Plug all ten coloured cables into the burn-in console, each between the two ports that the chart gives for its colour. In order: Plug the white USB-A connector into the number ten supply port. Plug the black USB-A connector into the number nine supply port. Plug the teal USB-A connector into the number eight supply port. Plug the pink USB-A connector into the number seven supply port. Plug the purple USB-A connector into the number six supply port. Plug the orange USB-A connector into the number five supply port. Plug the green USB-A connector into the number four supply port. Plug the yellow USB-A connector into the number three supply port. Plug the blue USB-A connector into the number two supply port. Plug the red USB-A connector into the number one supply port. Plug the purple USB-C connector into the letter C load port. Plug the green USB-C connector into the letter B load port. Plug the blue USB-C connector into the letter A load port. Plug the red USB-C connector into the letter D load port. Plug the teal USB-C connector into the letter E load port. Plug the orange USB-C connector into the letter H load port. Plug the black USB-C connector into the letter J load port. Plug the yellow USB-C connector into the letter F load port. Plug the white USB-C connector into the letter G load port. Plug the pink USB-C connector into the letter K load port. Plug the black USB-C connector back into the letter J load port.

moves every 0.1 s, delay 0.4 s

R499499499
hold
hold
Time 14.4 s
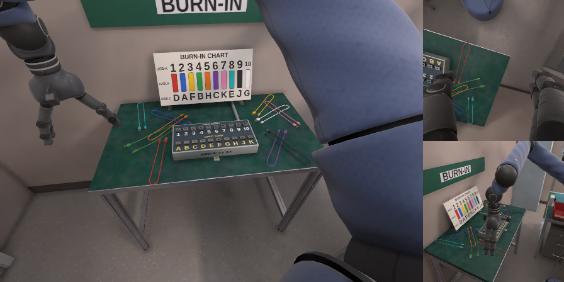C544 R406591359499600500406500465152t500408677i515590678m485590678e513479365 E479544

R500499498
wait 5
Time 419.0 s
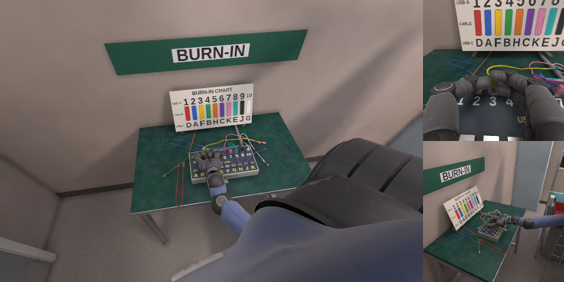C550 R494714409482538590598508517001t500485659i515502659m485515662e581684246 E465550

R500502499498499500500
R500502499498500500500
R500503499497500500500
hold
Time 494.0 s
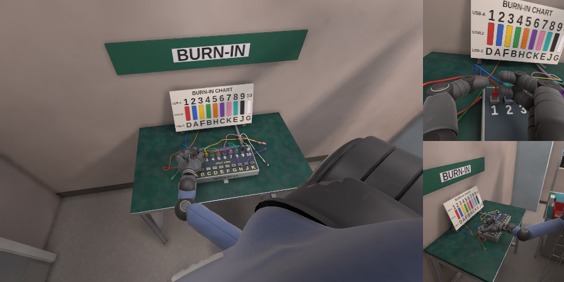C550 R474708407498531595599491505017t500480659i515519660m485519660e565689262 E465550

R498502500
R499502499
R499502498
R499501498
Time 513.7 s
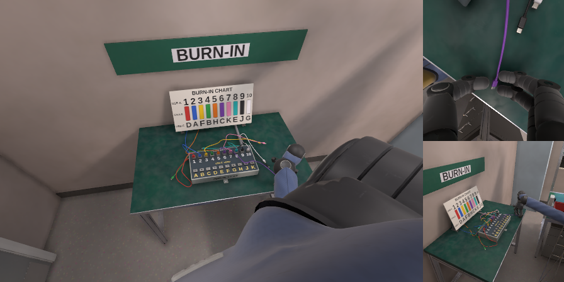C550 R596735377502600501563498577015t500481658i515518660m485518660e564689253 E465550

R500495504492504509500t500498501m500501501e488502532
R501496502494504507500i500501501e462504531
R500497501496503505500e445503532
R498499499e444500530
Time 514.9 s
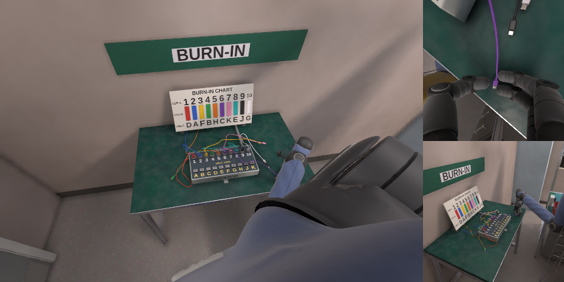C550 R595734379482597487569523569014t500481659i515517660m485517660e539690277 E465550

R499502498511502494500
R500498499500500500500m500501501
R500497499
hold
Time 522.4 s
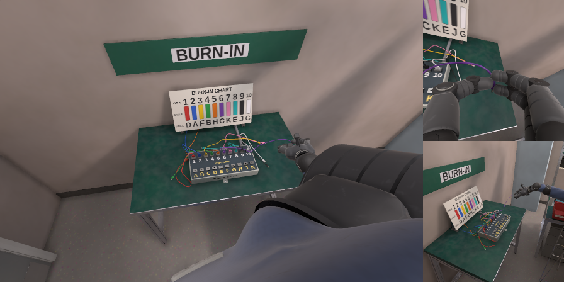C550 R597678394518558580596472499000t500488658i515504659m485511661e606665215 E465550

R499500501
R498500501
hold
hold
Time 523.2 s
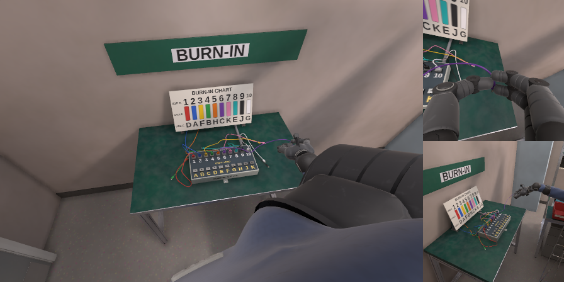C550 R597678394518558580596471499000t500488658i515504659m485511661e606666216 E465550

B513530501
B518540501
B522547501
B525553501
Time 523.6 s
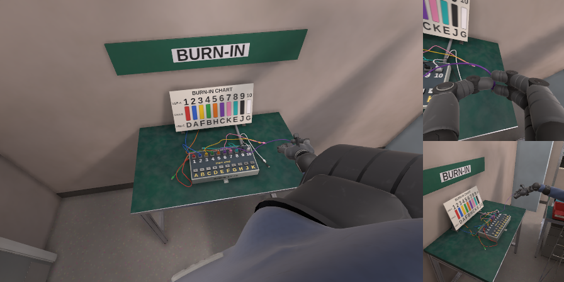C550 R597678394518558580596472499000t500488658i515504659m485511661e602666215 E465550

B527558501
B527560500
B527559500
B526556501
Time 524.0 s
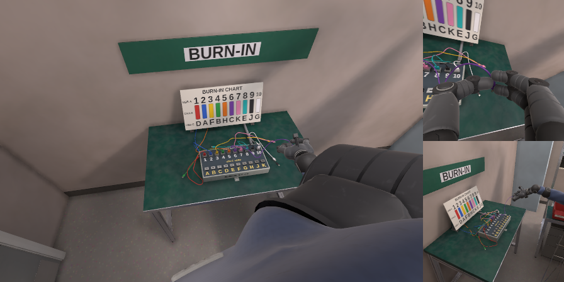C550 R596678394518557580596471499000t500488658i515504659m485511661e601666215 E465550

B523550501
B520543501
B516534501
B511524500
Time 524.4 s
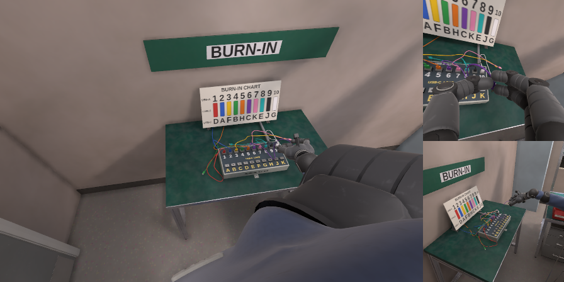C550 R597678394518557580596471499000t500488658i515504659m485511661e603666215 E465550

B506513500
hold
hold
hold
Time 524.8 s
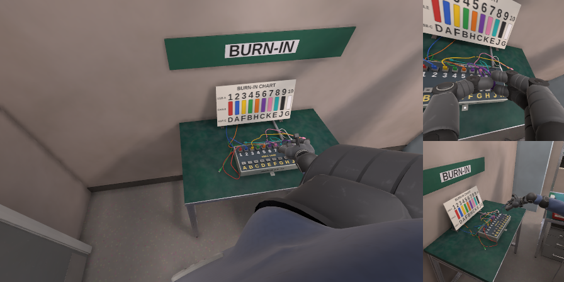C550 R599678395518558580596471499000t500488658i515504659m485511661e607666216 E465550

hold
hold
hold
hold
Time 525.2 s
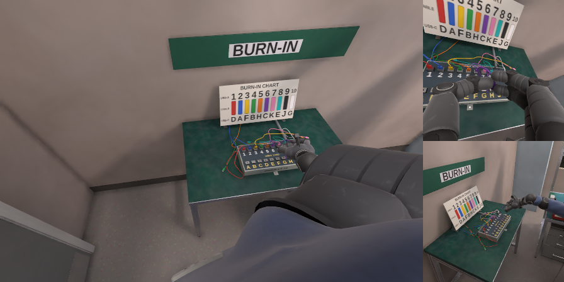C550 R598678395518558580596472499000t500488658i515504659m485511661e606666216 E465550

hold
R500495503
R499489507
R499481515
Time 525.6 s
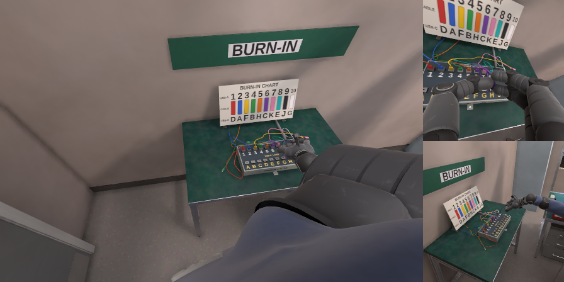C550 R597678394518558580596471499000t500488658i515504659m485511661e606666216 E465550

R499474523501501501500
R499467531502504503500
R497464538504506504500
R496464543506508506500e495517556
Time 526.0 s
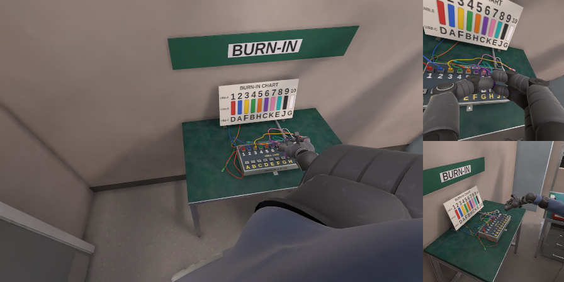C550 R597675397518558580596471499000t500488658i515504659m485511661e609666221 E465550

R494468545508510507500e481521554
R493477539508510506500e464525546
R492487532507510505500e453527540
R492492527507510504500e449524538
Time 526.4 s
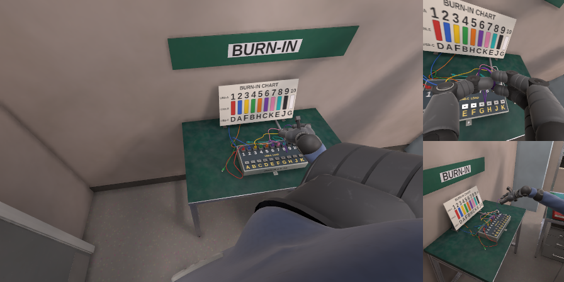C550 R597661411520555581597476492000t500488658i515504659m485511661e612671242 E465550

R491495527507510504500e446521541
R489500527507511504500e448517543
R485505528507512503500e455512544
R482509528507513503500e469506543
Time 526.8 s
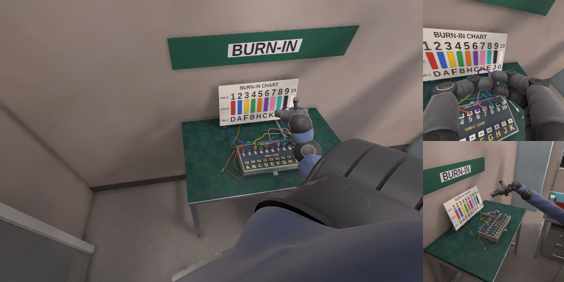C550 R595653427527548583596488476000t500488658i515504659m485511661e594681260 E465550

R475519526508514503500e460506537
R466529521509515502500e444508527
R459537508508514499500e442508510
R459539494507511497500e453506493
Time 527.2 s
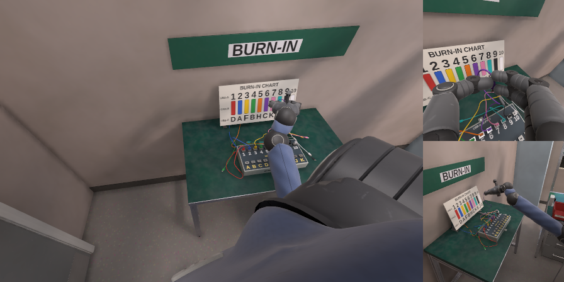C550 R590653440536542583592497462000t500488658i515504659m485511661e577686278 E465550

R467538476506508495500e472505473
R476533461506504494500
R486527451505501492500
R492522447504499491500
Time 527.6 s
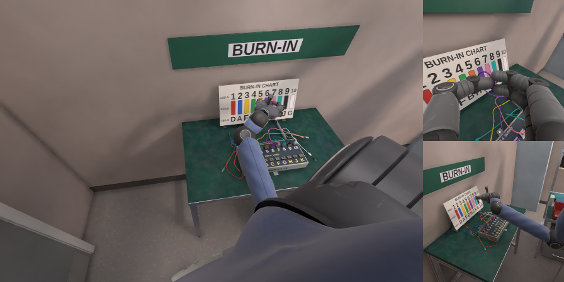C550 R577666447551533580583505445000t500488658i515504659m485511661e556689282 E465550

R495523446504498490500e524496443
R497526447504497489500
R500530451505498489500
R502535455505499489500
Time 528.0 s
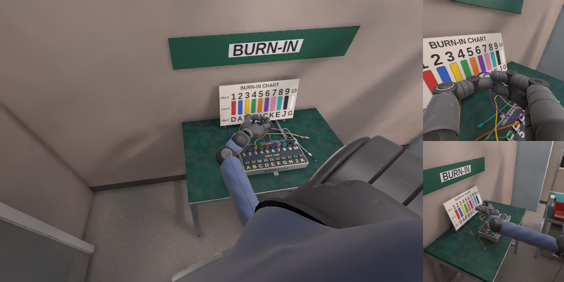C550 R568679431557521579581501441000t500488658i515504659m485511661e556690260 E465550

R501540463504500490500
R501542472504501492500e512495488
R501539483503501494500e510498501
R502532491502501496500e502501503
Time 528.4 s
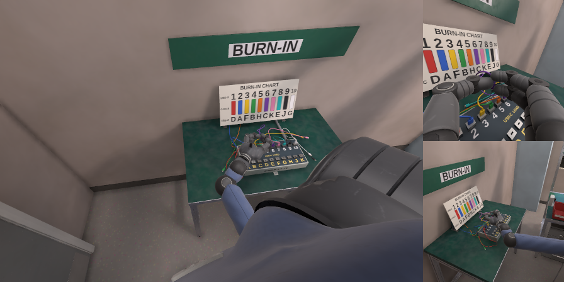C550 R567691410557508582582492444000t500488658i515504659m485511661e564687239 E465550

R500522495e496502502
R499512497
R499504498
R500500499
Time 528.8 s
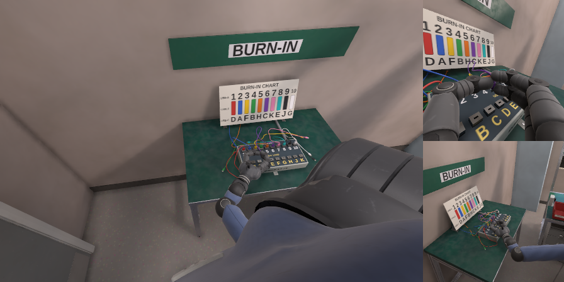C550 R568708400557498582581486443000t500488658i515504659m485511661e567686236 E465550

hold
hold
hold
hold
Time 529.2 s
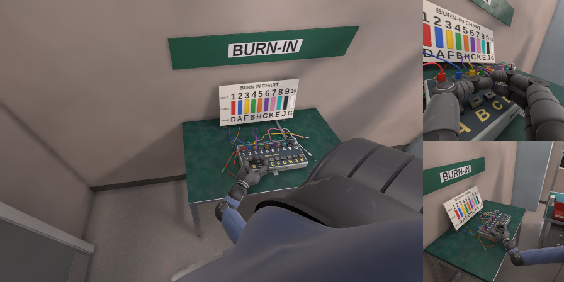C550 R568713399558497582581486442000t500488658i515504659m485511661e566686236 E465550

R499498498
R499497497
hold
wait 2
R500500499501501499500
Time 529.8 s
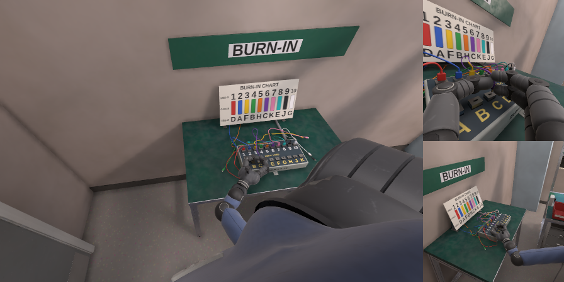C550 R568713399558497582581486442000t500488658i515504659m485511661e566686236 E465550

R499501499503502496500
R497502499504503494500
R497502499504503494500e496504516
R497502499504503494500
R498502500505503493500
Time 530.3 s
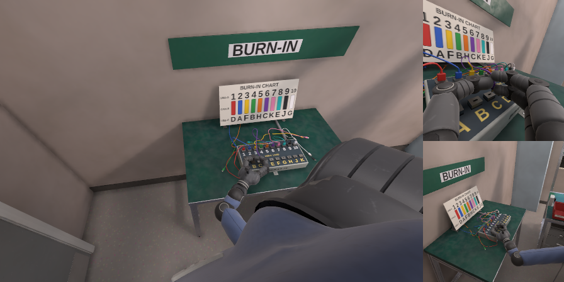C550 R568713399558496581580486442000t500488658i515504659m485511661e564686237 E465550

R500499499500500501500
R502499498497499503500i500497498m500492495
hold
hold
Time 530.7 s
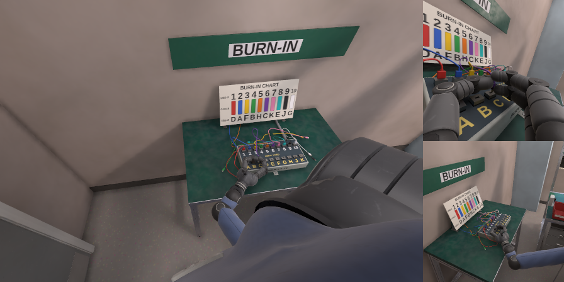C550 R567714399561485578576482437000t500488658i515504659m485511661e561688243 E465550

hold
hold
R499499499500501502500
R499499499499502505500
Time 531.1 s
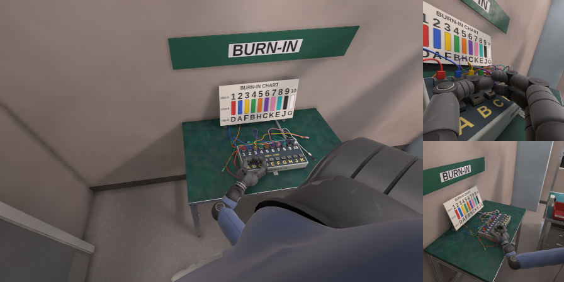C550 R567714399561488579577483438000t500489658i515504659m485512662e563687241 E465550

R499498499499502506500e499501503
R499498499499502505500e503501505
R499499499499502505500
R499499499499502506500
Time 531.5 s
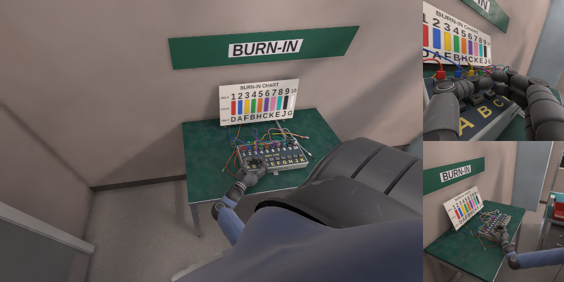C550 R567714399562490578577485438000t500489658i515504659m485512662e561687241 E465550

R499498499499502504500
hold
hold
hold
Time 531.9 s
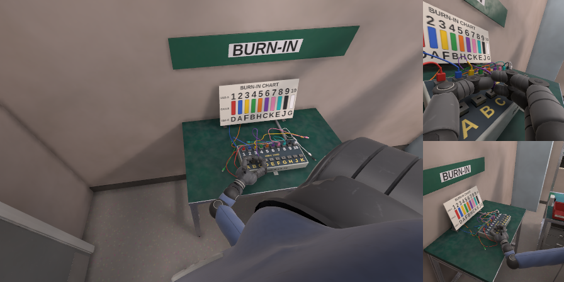C550 R567715399564496576576490436000t500489658i515504659m485512662e560688241 E465550

hold
hold
R501498499
hold
hold
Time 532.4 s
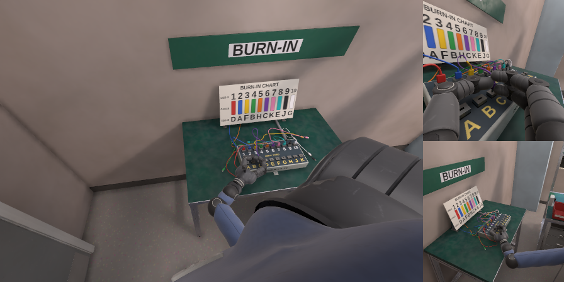C550 R567714399566498575575491435000t500489658i515504659m485512662e559688242 E465550

R500499498
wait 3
R500499500500499501500
hold
R500499500
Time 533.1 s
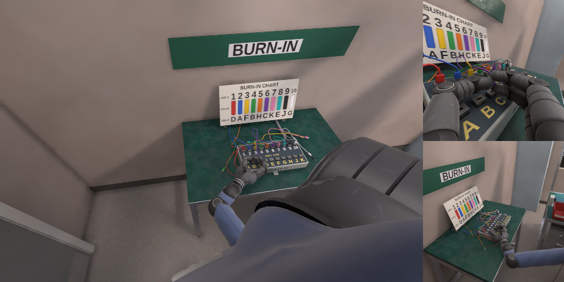C550 R567714399566498575575491435000t500489658i515504659m485512662e559688242 E465550

R500499500
R501499500
hold
R500500499
R500500499
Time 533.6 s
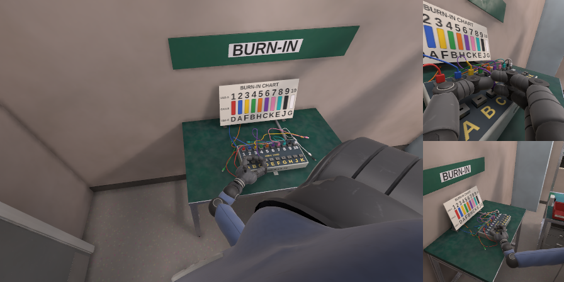C550 R567715399565499576576492435000t500489658i515504659m485512662e560688242 E465550

hold
R501499500
hold
hold
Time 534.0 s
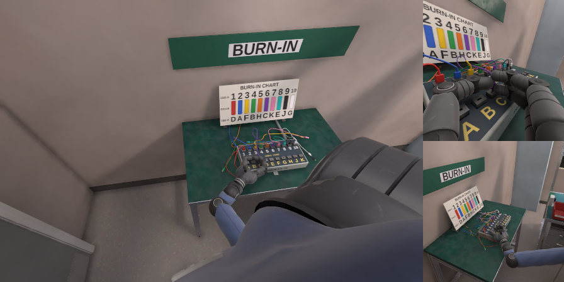C550 R568715400565499576576492435000t500489658i515504659m485512662e560688242 E465550

R500499499
hold
hold
hold
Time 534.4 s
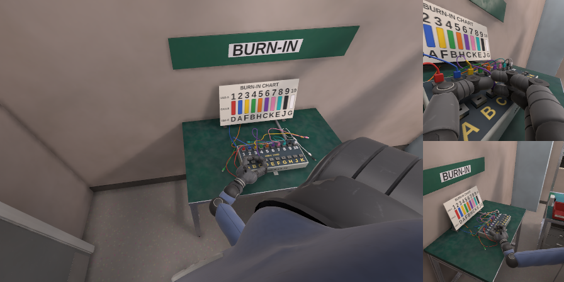C550 R568715400565499576576492435000t500489658i515504659m485511661e560688242 E465550

R500499499501499500500
R500500499502499499500
R500500498502501499500
R500499498502503499500e495501508
R500499499502501498500
R500500499
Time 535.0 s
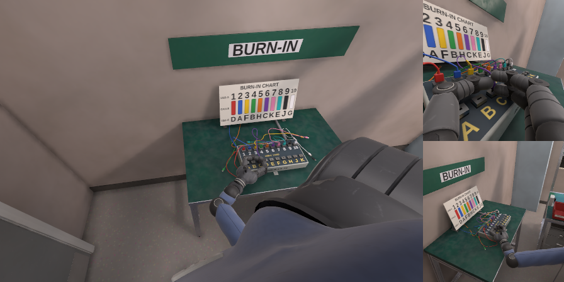C550 R568716400564498577576492436000t500489658i515504659m485512661e561688242 E465550

R500499499501499499500
hold
R499499499
hold
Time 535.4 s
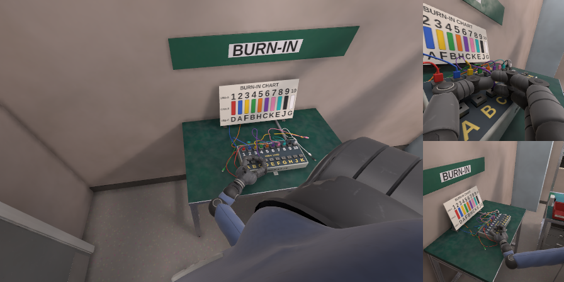C550 R568716400565495576575492434000t500489658i515503658m485511661e560688244 E465550

hold
hold
Rt500504498i500499500m500493497
Rt500499500i500505501m500498498
Rt500495501i500512502m500504499
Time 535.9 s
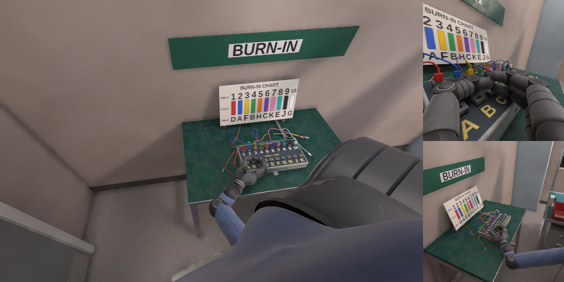C550 R568716400565494576575492435000t500489658i515503658m485511661e561688244 E465550

Rt500493501i500511501m500506499
Rt500494501i500512501m500506499
Rt500496500i500506500
Rt500497500m500501500
hold
R500496498t500499500
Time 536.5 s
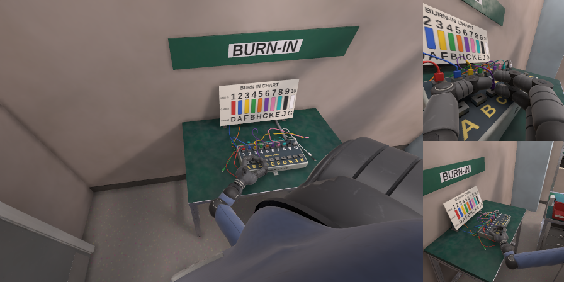C550 R568716400565494576575492435008t500484659i515513660m485515660e560688244 E465550

R500493498t500501500
R502488498494497504500
R503483499485492511500
R502483500480488514500e543489478
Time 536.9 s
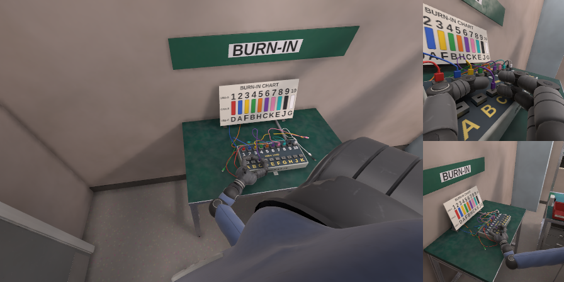C550 R568716400565494576575492435015t500480659i515517660m485517660e561688243 E465550

R499489503481488513500e539490488
R497495505486491509500e526494498
R495499506e511498504
R496500505
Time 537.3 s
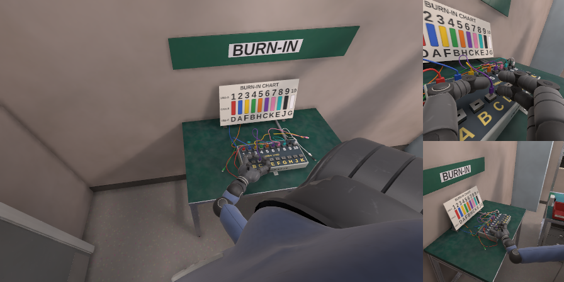C550 R568711400557516581582491444014t500481659i515518660m485517660e571685236 E465550

hold
hold
R500498498500500501500
hold
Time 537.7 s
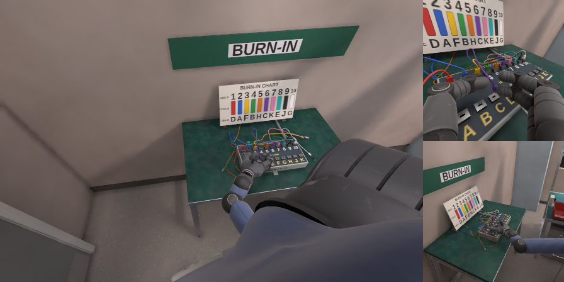C550 R566711403549531582587491452014t500481659i515518660m485517660e576684237 E465550

R500499499500500500500
hold
R499501499
R500502498
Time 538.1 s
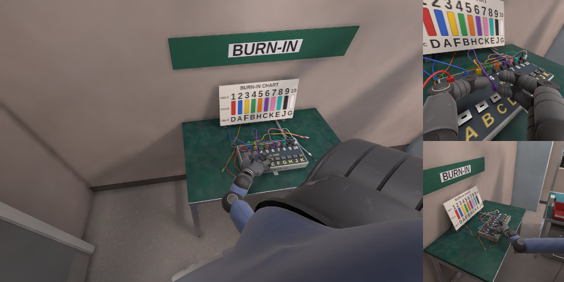C550 R566711403548531582587492452014t500481659i515518660m485517660e577684237 E465550

R500503498
R500503498
R500502498
hold
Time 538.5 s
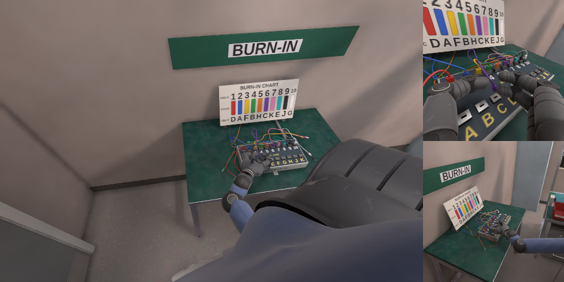C550 R566712403548531582587492452014t500481659i515518660m485517660e577684236 E465550

R500499499
hold
hold
R500500499
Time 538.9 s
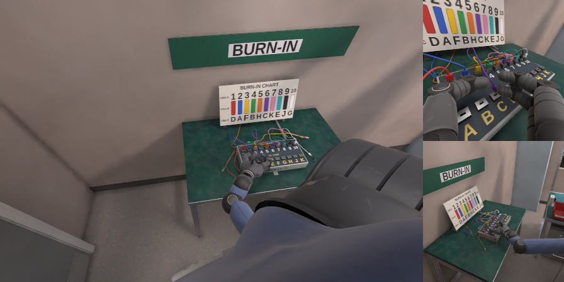C550 R567713402548531582587492452014t500481659i515518660m485517660e577684236 E465550

R500501498
R501501498
R501501498
R501502498
